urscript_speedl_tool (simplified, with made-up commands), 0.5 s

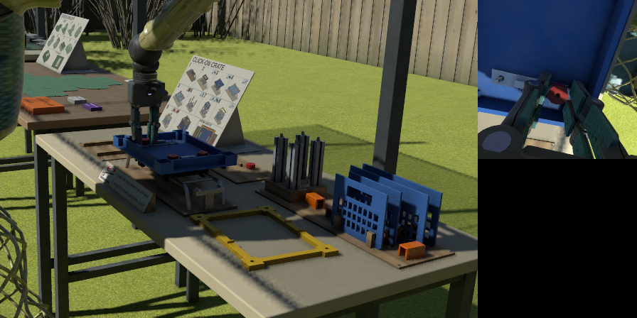R -233 434 1726, 0 100 1, -89 1 -47, 30. Base. Camera 562, 1 27 96, 100 -5 0

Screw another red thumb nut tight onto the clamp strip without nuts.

speedl(in_tool([0.001, 0.000, -0.002, 0.00, 0.01, 1.49]), a=5)
rq_move(212)
set_base([0.000, 0.000, 0.000])
